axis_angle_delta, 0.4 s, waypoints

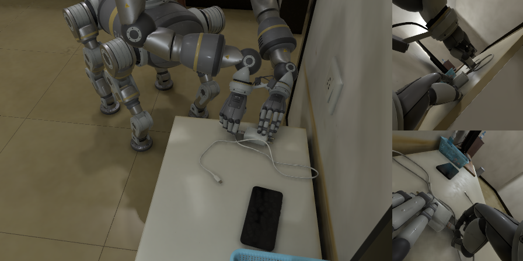R 638 -80 10, 0 -1 -100, 50 -87 1, 0, tips 13 33 90, 16 43 92, 5 36 58, -8 35 52, -18 34 46. L 669 4 -7, 28 -47 -84, -43 72 -55, 35, tips 21 -59 83, 16 -105 96, 2 -108 98, -14 -93 101, -24 -87 86. Camera 1138 -594 704, -58 43 -70, 60 80 0

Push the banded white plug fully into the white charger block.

right position: 1.1 0.9 0.0; rotation: 0.76 -0.35 0.55 0.5; gripper: 0.0; thumb: 0.4 1.2 -0.7; index: 0.3 -1.4 -1.0; middle: 0.0 0.1 -0.1; ring: 0.0 0.0 0.0; little: 0.0 0.0 0.1
left position: -0.8 0.2 -2.6; rotation: 0.85 0.49 -0.20 4.3; gripper: 1.9; thumb: -0.1 1.1 0.8; index: 0.2 1.6 0.8; middle: 0.1 1.8 0.7; ring: 0.4 0.3 0.1; little: 0.1 -0.1 0.0
